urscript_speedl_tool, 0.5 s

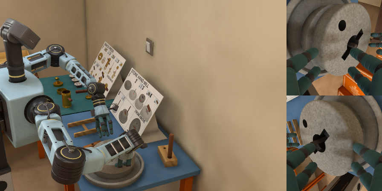R -73 874 1165, -26 77 59, 23 64 -73, 60, tips 19 -38 131, 19 38 131, -19 38 131, -19 -39 131. L -148 870 1328, 26 78 -58, 33 -63 -70, 50, tips 19 33 131, 19 -33 131, -19 -32 131, -19 33 131. Base. Camera 1015, 2 45 89, 100 -3 0

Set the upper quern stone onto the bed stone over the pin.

speedl(in_tool([-0.011, -0.035, 0.016, -0.58, 0.09, 1.31]), a=5) # right
rq_move(120) # right
set_thumb([0.000, -0.006, 0.001]) # right
set_index([0.000, 0.013, 0.001]) # right
set_middle([0.000, 0.013, 0.001]) # right
set_ring([0.000, -0.010, 0.001]) # right
speedl(in_tool([-0.047, -0.154, -0.037, 0.93, 0.11, -0.29]), a=5) # left
rq_move(157) # left
set_thumb([0.000, 0.003, 0.003]) # left
set_index([0.000, -0.011, 0.003]) # left
set_middle([0.000, -0.013, 0.004]) # left
set_ring([0.000, 0.012, 0.003]) # left
set_base([0.000, 0.000, 0.000])
